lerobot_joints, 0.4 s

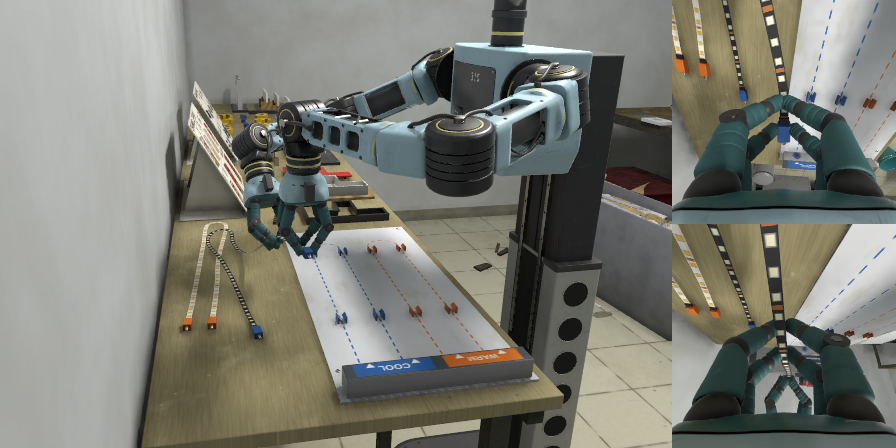R joints 61 25 -68 73 -83 71 24, 515 -6 105, -13 61 -78, -97 -23 -1, 0, tips 19 -6 131, 19 8 132, -19 7 131, -19 -7 131. L joints 77 39 -81 100 80 -92 67, 476 135 150, 0 -1 -100, -99 -11 0, 0, tips 19 3 129, 19 -6 131, -19 -12 132, -19 13 132. Torso joints 776. Base. Camera 620 1126 542, -19 -92 -33, -98 20 1
{"right_j1.pos": 60.6, "right_j2.pos": 25.3, "right_j3.pos": -67.9, "right_j4.pos": 73.3, "right_j5.pos": -83.0, "right_j6.pos": 71.3, "right_j7.pos": 23.6, "right_grip.pos": 0, "right_thumb_x.pos": 18.6, "right_thumb_y.pos": -5.6, "right_thumb_z.pos": 131.5, "right_index_x.pos": 18.6, "right_index_y.pos": 8.0, "right_index_z.pos": 131.6, "right_middle_x.pos": -18.6, "right_middle_y.pos": 7.3, "right_middle_z.pos": 131.3, "right_ring_x.pos": -18.6, "right_ring_y.pos": -7.2, "right_ring_z.pos": 131.3, "left_j1.pos": 77.1, "left_j2.pos": 38.9, "left_j3.pos": -80.9, "left_j4.pos": 100.3, "left_j5.pos": 80.2, "left_j6.pos": -92.1, "left_j7.pos": 66.6, "left_grip.pos": 0, "left_thumb_x.pos": 18.6, "left_thumb_y.pos": 3.4, "left_thumb_z.pos": 129.1, "left_index_x.pos": 18.6, "left_index_y.pos": -5.6, "left_index_z.pos": 130.6, "left_middle_x.pos": -18.6, "left_middle_y.pos": -12.3, "left_middle_z.pos": 131.7, "left_ring_x.pos": -18.6, "left_ring_y.pos": 12.6, "left_ring_z.pos": 131.9, "t1.pos": 776.4, "forward.pos": 0.0, "left.pos": 0.0, "turn_left.pos": 0.0}

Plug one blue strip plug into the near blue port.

{"right_j1.pos": 63.0, "right_j2.pos": 31.9, "right_j3.pos": -68.3, "right_j4.pos": 80.0, "right_j5.pos": -81.9, "right_j6.pos": 79.6, "right_j7.pos": 18.7, "right_grip.pos": 0, "right_thumb_x.pos": 18.6, "right_thumb_y.pos": 2.6, "right_thumb_z.pos": 129.4, "right_index_x.pos": 18.6, "right_index_y.pos": -1.7, "right_index_z.pos": 128.8, "right_middle_x.pos": -18.6, "right_middle_y.pos": -2.4, "right_middle_z.pos": 128.3, "right_ring_x.pos": -18.6, "right_ring_y.pos": 2.3, "right_ring_z.pos": 128.2, "left_j1.pos": 69.4, "left_j2.pos": 58.6, "left_j3.pos": -83.1, "left_j4.pos": 116.7, "left_j5.pos": 75.7, "left_j6.pos": -85.2, "left_j7.pos": 60.5, "left_grip.pos": 0, "left_thumb_x.pos": 18.6, "left_thumb_y.pos": -23.0, "left_thumb_z.pos": 110.5, "left_index_x.pos": 18.6, "left_index_y.pos": 34.2, "left_index_z.pos": 95.6, "left_middle_x.pos": -18.6, "left_middle_y.pos": 32.5, "left_middle_z.pos": 94.9, "left_ring_x.pos": -18.6, "left_ring_y.pos": -32.7, "left_ring_z.pos": 95.0, "t1.pos": 776.4, "forward.pos": 0.1, "left.pos": -0.1, "turn_left.pos": 0.0}
